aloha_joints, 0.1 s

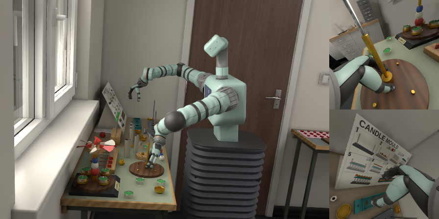R joints 71 87 -61 116 92 -105 127, 501 -380 223, 0 0 -100, 70 -71 0, 60, tips 13 3 105, 20 76 105, 5 76 105. L joints 70 49 -93 118 103 -142 -106, 412 236 33, 42 6 -91, 16 -99 1, 38, tips 13 -14 105, 21 -64 105, 6 -64 106. Torso joints 240. Base. Camera 490 1793 689, -9 -97 -23, -99 7 9
[1.230, 0.850, -1.619, 2.061, 1.804, -2.484, -1.848, 0.47, 0.013, -0.014, 0.105, 0.021, -0.064, 0.105, 0.006, -0.064, 0.106, 1.242, 1.511, -1.069, 2.019, 1.602, -1.841, 2.221, 0.75, 0.013, 0.003, 0.105, 0.020, 0.076, 0.105, 0.005, 0.076, 0.105, 0.240, 0.000, 0.000, 0.000]

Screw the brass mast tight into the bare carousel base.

[1.352, 0.768, -1.675, 1.871, 2.105, -2.399, -1.607, 0.47, 0.013, -0.014, 0.105, 0.021, -0.064, 0.105, 0.006, -0.064, 0.106, 1.242, 1.511, -1.069, 2.020, 1.602, -1.840, 2.222, 0.75, 0.013, 0.003, 0.104, 0.020, 0.076, 0.105, 0.005, 0.076, 0.105, 0.240, 0.000, 0.000, 0.000]
